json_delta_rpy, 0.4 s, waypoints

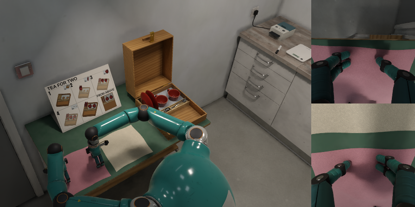R 544 27 17, -1 0 -100, -93 37 1, 56, tips 0 -37 145, 12 36 146, -12 36 146. L 619 207 17, 0 0 -100, 93 -38 0, 56, tips 0 37 145, 12 -36 146, -12 -36 146. Base. Camera -214 691 1446, 36 -61 -70, -83 -55 5

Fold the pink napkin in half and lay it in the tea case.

{"right": {"position": {"x": 0.2, "y": -1.1, "z": -8.0}, "rotation": {"roll": -0.2, "pitch": -0.2, "yaw": -0.1}, "grip": 0.44, "thumb": {"thumb_x": 0.0, "thumb_y": 0.5, "thumb_z": 0.4}, "index": {"index_x": 0.0, "index_y": 0.1, "index_z": 0.9}, "middle": {"middle_x": 0.0, "middle_y": 1.0, "middle_z": 1.0}}, "left": {"position": {"x": 1.0, "y": 0.2, "z": -7.3}, "thumb": {"thumb_x": 0.0, "thumb_y": 0.2, "thumb_z": -0.1}, "index": {"index_x": 0.0, "index_y": 0.0, "index_z": 0.1}, "middle": {"middle_x": 0.0, "middle_y": -0.1, "middle_z": 0.0}}, "base": {"forward": 0.0, "left": -0.1, "turn_left": 0.0}}
